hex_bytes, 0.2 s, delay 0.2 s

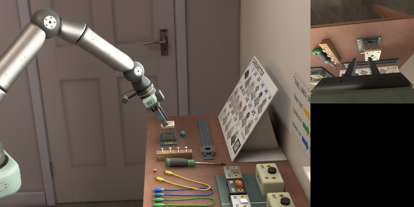R -4 749 1798, 46 89 0, 1 0 100, 35. Base. Camera 845, -2 35 94, 100 5 0

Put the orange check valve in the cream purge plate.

88A5D583D7FF919807CDC800800800
